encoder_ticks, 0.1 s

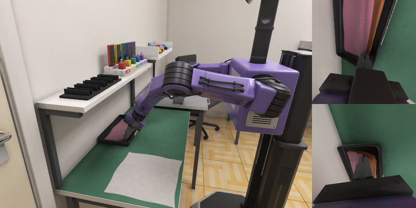R joints 82 39 80 93 32 71 139, 627 -154 760, 54 -1 -84, -84 1 -54, 2. L joints 105 14 50 86 -92 -54 8, 617 57 759, 49 -1 -87, -87 1 -49, 2. Torso joints 647. Base. Camera 310 873 1254, 18 -92 -35, -98 -19 2
2979,2488,2962,3111,2408,2861,3631,2,3242,2206,2617,3030,1005,1432,2135,2,647,0,0,2048

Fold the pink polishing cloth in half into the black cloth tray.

2997,2476,2967,3085,2485,2900,3568,0,3239,2205,2630,3009,1078,1413,2076,0,647,0,0,2048
